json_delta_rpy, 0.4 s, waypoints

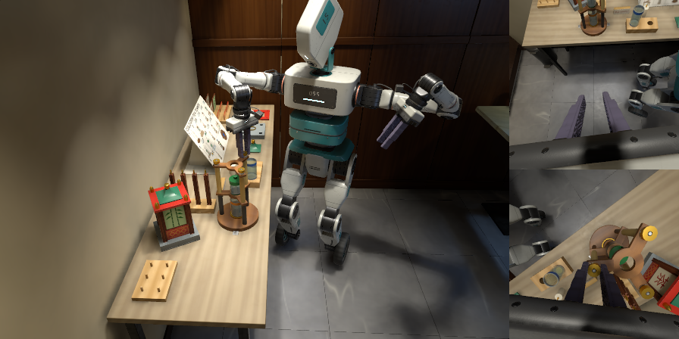R 541 -157 297, 0 0 -100, 93 -36 0, 24. L 361 350 368, 25 -43 -87, -86 -50 0, 36. Base. Camera 1631 458 1060, -73 -38 -56, -45 89 -3

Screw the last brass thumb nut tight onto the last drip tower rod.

{"right": {"position": {"x": 0.4, "y": -0.8, "z": -0.8}, "rotation": {"roll": 0.0, "pitch": 0.0, "yaw": -43.3}, "grip": 0.14}, "left": {"position": {"x": 0.3, "y": -0.3, "z": 0.0}}, "base": {"forward": -0.2, "left": 0.0, "turn_left": 0.0}}
